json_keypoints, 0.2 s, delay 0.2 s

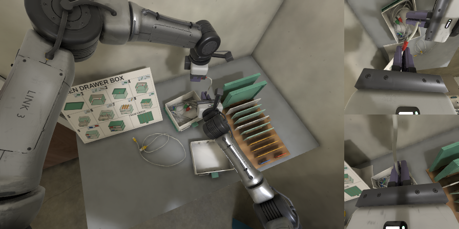R 599 -12 204, 87 38 -32, 40 -92 0, 3. L 605 44 310, 0 0 -100, -97 -23 0, 5. Base. Head 17 66. Camera 217 18 803, 39 12 -91, 30 -95 0
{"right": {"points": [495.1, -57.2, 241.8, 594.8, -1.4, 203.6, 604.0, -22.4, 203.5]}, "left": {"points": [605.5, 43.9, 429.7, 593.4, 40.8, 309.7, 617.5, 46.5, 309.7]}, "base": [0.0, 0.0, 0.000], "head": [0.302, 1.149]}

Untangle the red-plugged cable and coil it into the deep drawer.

{"right": {"points": [511.4, -61.8, 203.1, 611.8, -7.3, 165.1, 619.8, -25.6, 165.1]}, "left": {"points": [616.0, 36.6, 392.5, 606.3, 33.3, 272.5, 625.3, 39.4, 272.5]}, "base": [0.1, -0.1, 0.000]}
